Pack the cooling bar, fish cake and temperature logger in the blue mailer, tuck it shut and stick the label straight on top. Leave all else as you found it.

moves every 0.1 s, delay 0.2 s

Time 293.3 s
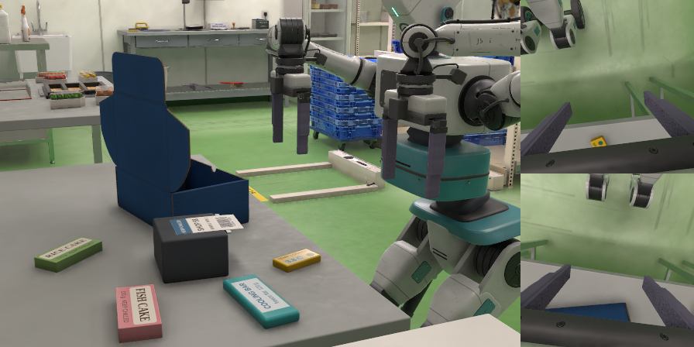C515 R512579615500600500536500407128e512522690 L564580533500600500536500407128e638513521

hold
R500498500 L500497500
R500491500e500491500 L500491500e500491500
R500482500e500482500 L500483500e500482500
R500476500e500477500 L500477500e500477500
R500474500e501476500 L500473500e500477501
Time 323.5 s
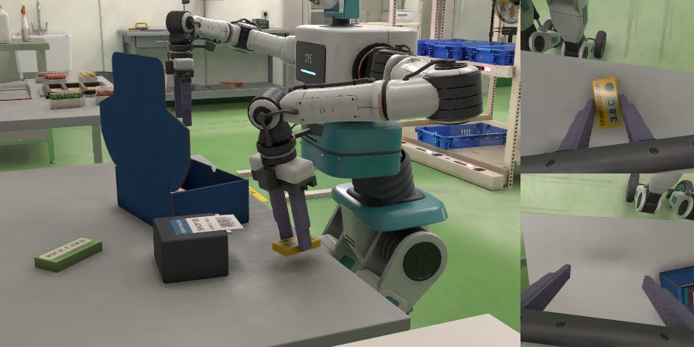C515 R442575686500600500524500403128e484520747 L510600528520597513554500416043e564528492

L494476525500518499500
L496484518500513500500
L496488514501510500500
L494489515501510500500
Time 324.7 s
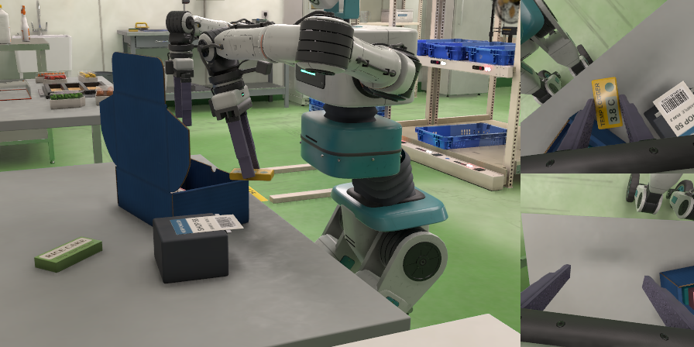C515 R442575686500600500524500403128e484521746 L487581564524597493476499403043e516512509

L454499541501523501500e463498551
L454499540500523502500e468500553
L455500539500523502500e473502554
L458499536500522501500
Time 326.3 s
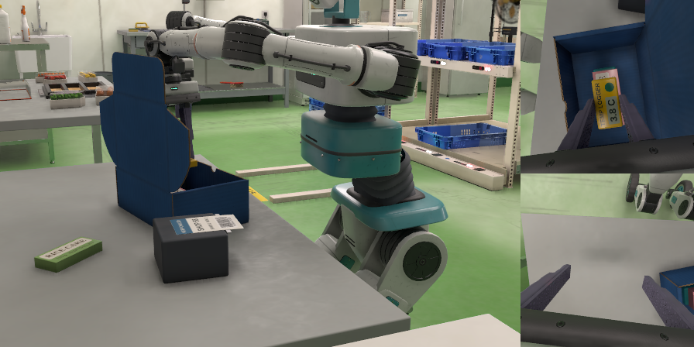C515 R442575686500600500524500403128e484521747 L448586601513597480418499443043e486518556

L499525500e499512500
L500518500e499509500
L500512500500500500520e500504500
L500505500e500502500
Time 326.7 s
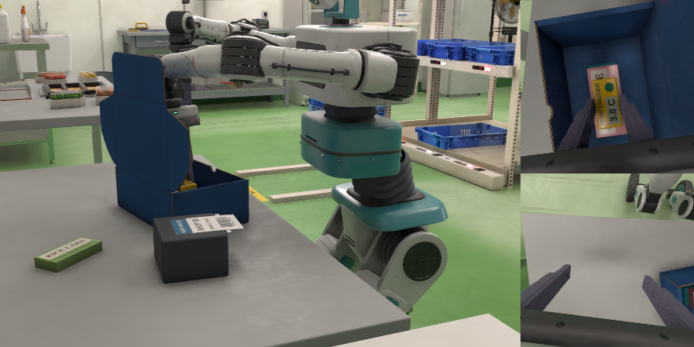C515 R442576686500600500524500403128e484521747 L448599601514597480418500443043e486524556

hold
L500500500
hold
hold
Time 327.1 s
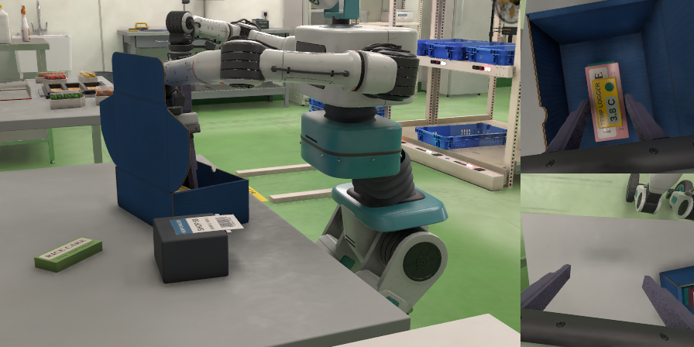C515 R442575686500600500524500403128e484521747 L448601601514597480418500443063e486524557

R505490491 L500491500
R511478482 L500481500
R516468473 L500472500
R518464470 L500468500
R515470475 L500473500
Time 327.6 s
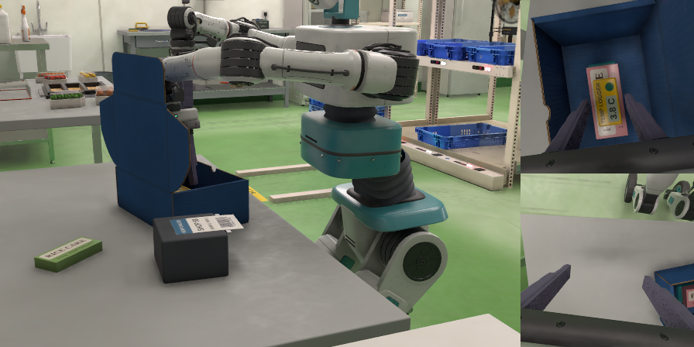C515 R444571682500600500524500403128e482519745 L448597601514597480418500443063e486522556

R511480482 L502481500
R508486487e496488491 L508490502
R507485488 L515496504e503492494
R510478482 L515500504e502495495
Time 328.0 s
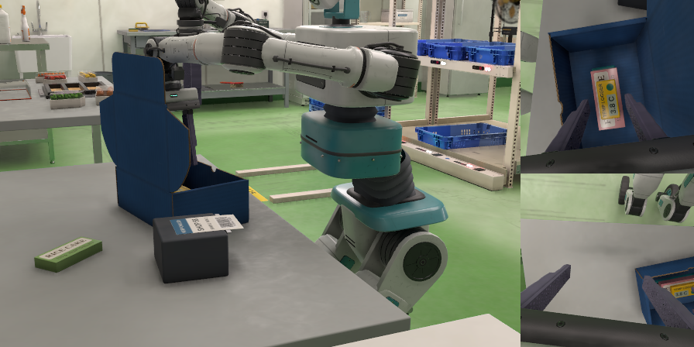C515 R450558671500600500524500403128e477512738 L448586601513597480418500443063e487517556

R513473477 L512500503
R511478481 L509501502500500500500
R508485487 L509500502
R507486488e500485490 L512500504
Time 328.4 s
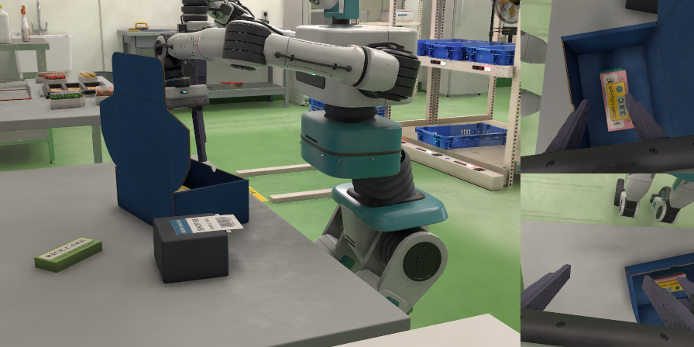C515 R455548662500600500524500403128e474504730 L455585602513597480418499443063e487515554

R510481484e502478486 L515500505
R514471475e503470479 L511500502
R518465469e506464473
R516469473e506470475 L500500500
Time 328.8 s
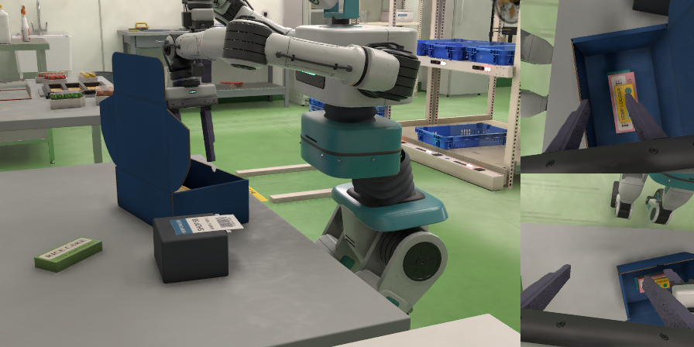C515 R459540656500600500524500403128e474495724 L460585604513597480418499443063e488514552

R511478481
R505489491
hold
hold
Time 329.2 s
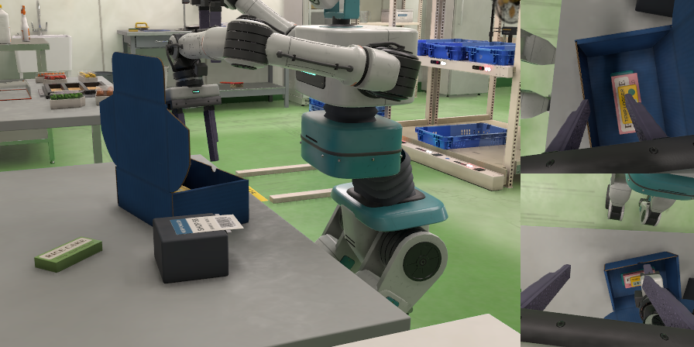C515 R465528645500600500524500403128e476486715 L460585604513597480418499443063e488514552

hold
hold
R500500500 B499500502
B499500507
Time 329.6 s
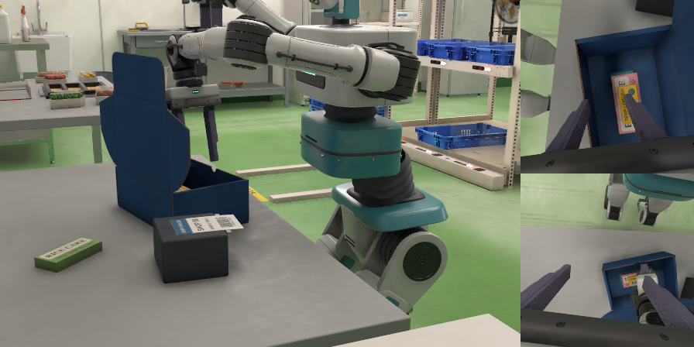C515 R465528645500600500524500403128e476486715 L460585604513597480418499443063e488515552

B500500515
B501500524
B500500533
R500500499 L500500499 B500500540
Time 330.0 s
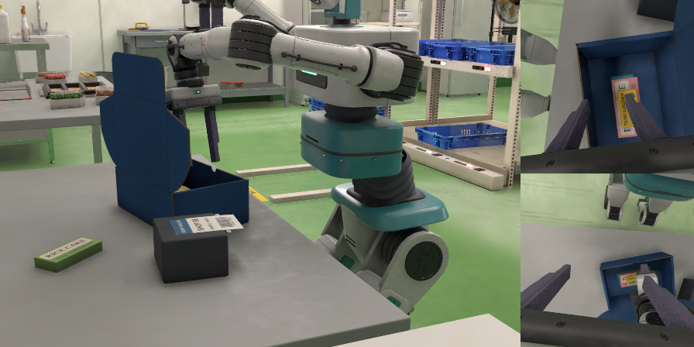C515 R464528641500600500529500404128e472486712 L461585600514597480420499440063e491515549

B500500547
B500500553
B500500560
L501500499 B500500565
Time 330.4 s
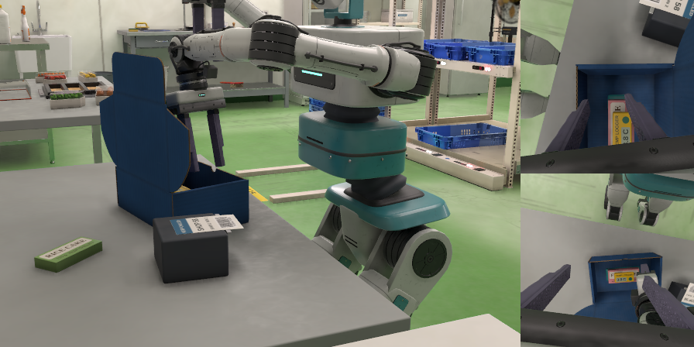C515 R464528630500600500540500408128e465486703 L466585588516597482428499431063e500515543

R500500499 B500500570
B500500574
B500500577
B500500579
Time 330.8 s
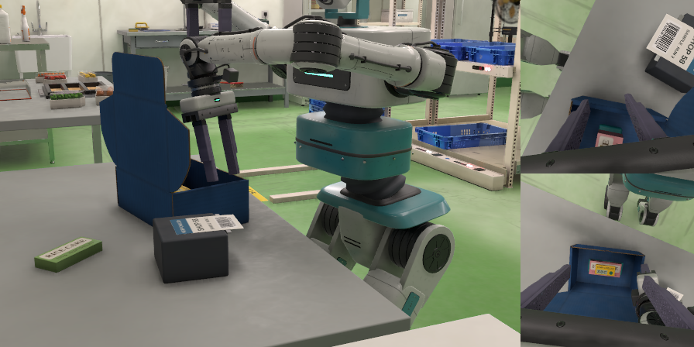C515 R467528608500600500560500420128e450486677 L478585567520597486446499416063e524515530

B500500581
B500500583
B500500583
B500500581
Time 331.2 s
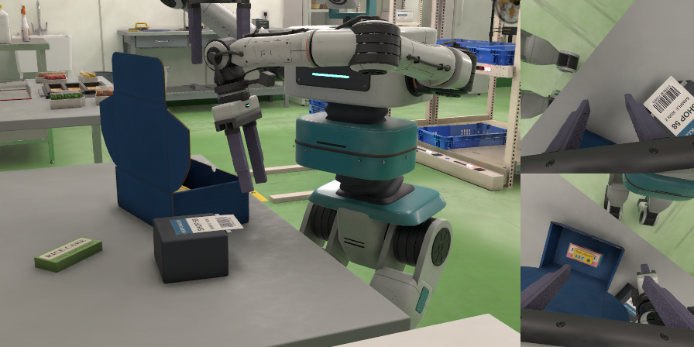C515 R474528589500600500576500434128e443486656 L494585552522597491465499406063e543515526

B500500579
B500500577
B500500573
B500500569
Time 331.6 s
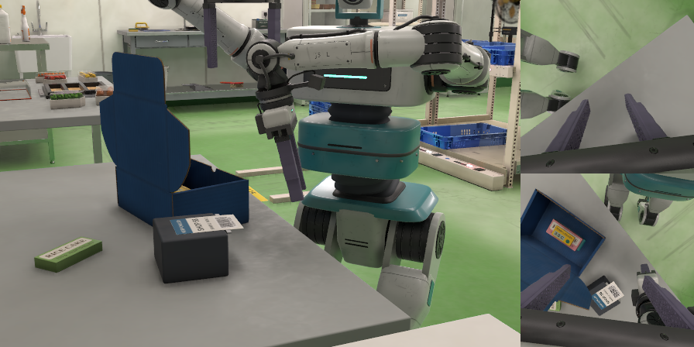C515 R487528569500600500589500455128e441486626 L515585538524597497489499401063e569515525

B500500564
B500500559
B500500553
L499500500 B500500546
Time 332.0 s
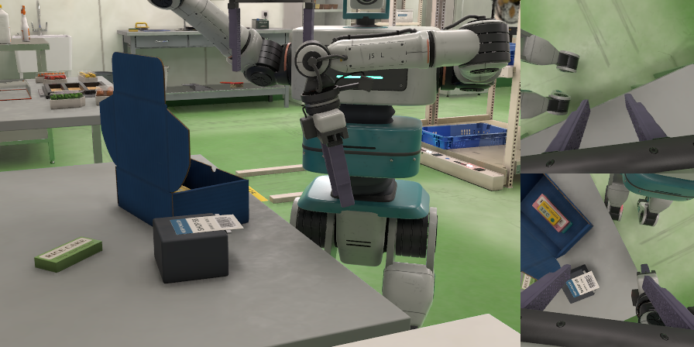C515 R501528555500600500597500474128e444486601 L535585531524597502510499400063e592515529

B500500539
B500500531
R499500501 B500500523
B500500515
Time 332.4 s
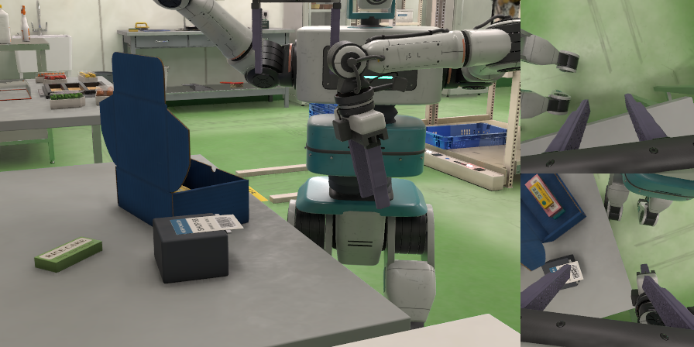C515 R511528548500600500599500487128e450486585 L548585529524597505523499403063e606515535

L499500500
B495500501
B484500500
B470500500
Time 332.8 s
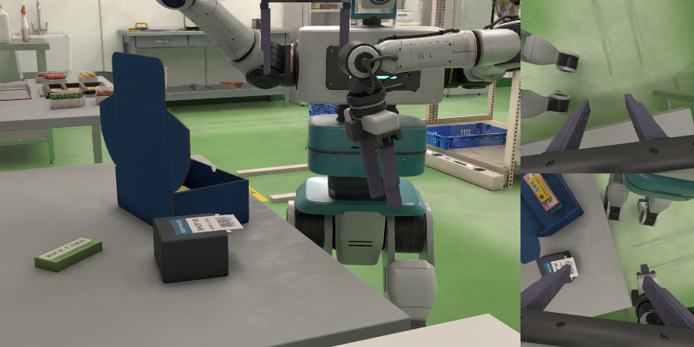C515 R514528547500600500600500491128e452486580 L552585528523597506527499404063e610515538

B458500500
B448500501
B442500501
B439500500
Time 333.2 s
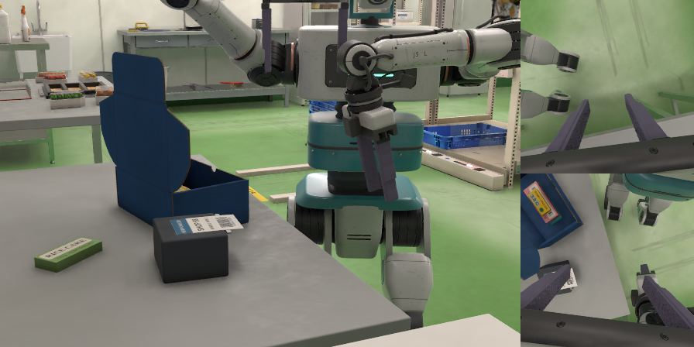C515 R516528561500600500600500491128e453486592 L553585543524597506527499404063e611515549

B439500500
B441500501
L500500500 B447500501
B456500500
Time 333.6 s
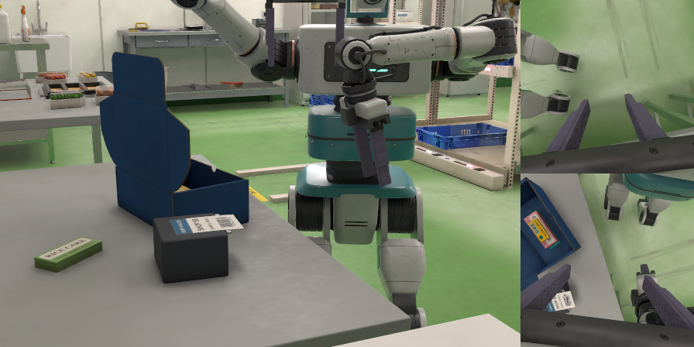C515 R518528588500600500600500491128e455486617 L556585569524597506527499404063e613515575

B468500500
B480500500
B493500499
B500500494
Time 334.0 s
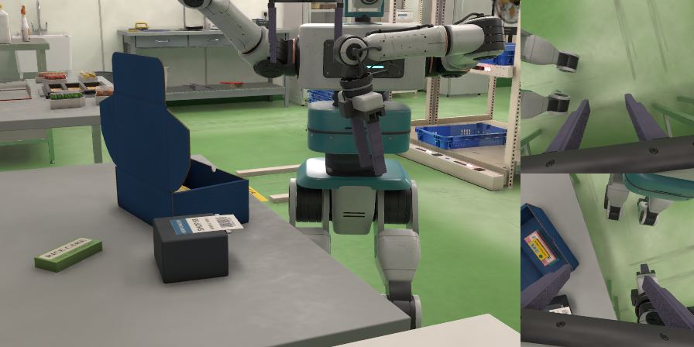C515 R520528606500600499600500491128e457486637 L557585587523597505527499404063e615515595

B501500485
B500500473
R499499502 L499499501 B500500463
B500500454
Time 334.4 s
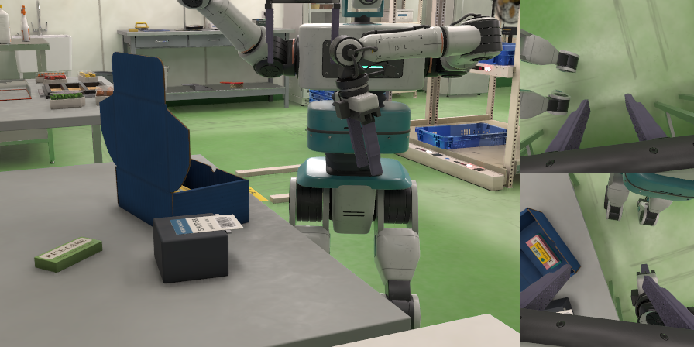C515 R517528607500600500599500488128e456486641 L554585588524597505524499403063e613515596

B499500446
L499500501 B499500438
R499500501 B500500432
B500500427
